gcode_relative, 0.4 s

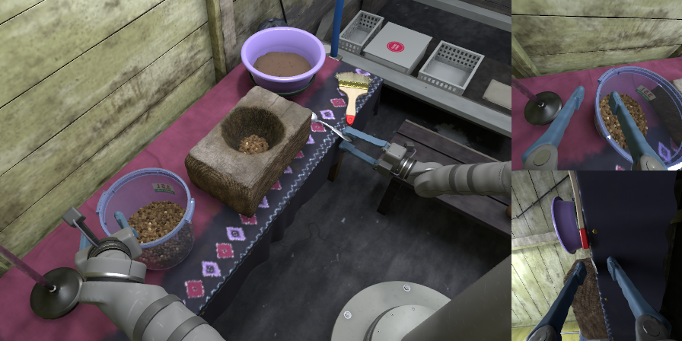R 466 -311 -7, 100 -9 0, 0 0 -100, 44. L 763 298 159, 71 -35 -61, -45 -89 0, 52. Camera 306 434 850, 31 -49 -81, -85 -52 -2

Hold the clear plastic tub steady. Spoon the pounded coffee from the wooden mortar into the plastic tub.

T1 G91 G1 X0.0 Y0.0 Z0.0 A0.0 B0.0 C0.0 S6.6
T2 G91 G1 X0.0 Y0.0 Z0.0 A0.0 B0.0 C0.0 S3.7
